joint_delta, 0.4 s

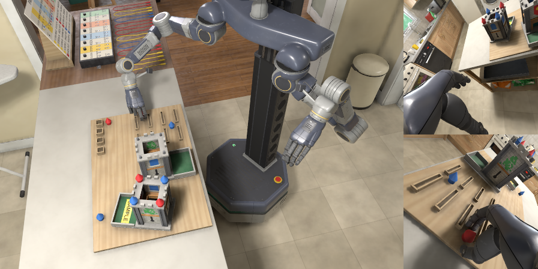R joints 77 74 -99 84 109 -63 -70, 443 -317 28, 0 -1 -100, 37 93 -1, 38, tips 15 20 124, 24 73 125, 6 74 125, -10 40 66, -21 39 60. L joints -78 -66 147 121 90 -113 5, 275 410 279, 0 0 -100, -100 0 0, 96, tips 15 12 123, 21 -106 124, 4 -106 125, -13 -107 122, -28 -104 102. Torso joints 545. Base. Camera 970 745 1219, -41 -49 -77, -74 67 -3

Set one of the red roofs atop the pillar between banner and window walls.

R500499500498500499498486t500508500i500493500m500491500r500500500l500500500
